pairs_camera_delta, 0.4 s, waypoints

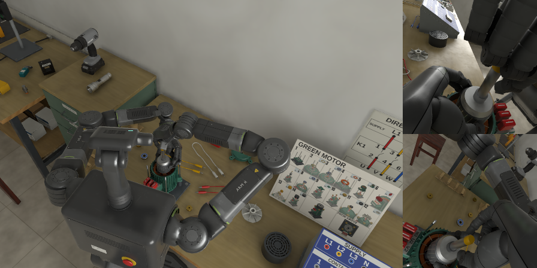R -151 59 1197, -5 66 75, -81 -47 36, 16, tips 15 25 124, 15 69 126, 6 44 75, -10 40 66, -21 39 59. L -155 117 1263, -43 90 -5, -87 -40 29, 50, tips 14 -15 124, 23 -79 125, 6 -80 125, -10 -43 56, -22 -42 51. Base. Camera 1225, 5 -66 -75

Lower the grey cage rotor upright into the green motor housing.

R: position x=+0 y=+3 z=+2 rotation rx=-0.1 ry=+0.1 rz=+0.0 grip=+1 thumb thumb_x=+0 thumb_y=+0 thumb_z=-1 index index_x=+0 index_y=+0 index_z=+0 middle middle_x=+0 middle_y=+0 middle_z=+0 ring ring_x=+0 ring_y=+0 ring_z=+0 little little_x=+0 little_y=+0 little_z=+0 | L: position x=+1 y=-3 z=-2 rotation rx=-0.1 ry=+0.0 rz=+0.0 grip=-15 thumb thumb_x=+9 thumb_y=-50 thumb_z=-20 index index_x=-2 index_y=+27 index_z=-6 middle middle_x=+0 middle_y=+25 middle_z=-7 ring ring_x=+0 ring_y=+1 ring_z=+0 little little_x=+1 little_y=+0 little_z=+1 | base forward=+0 left=+0 turn_left=+0.0
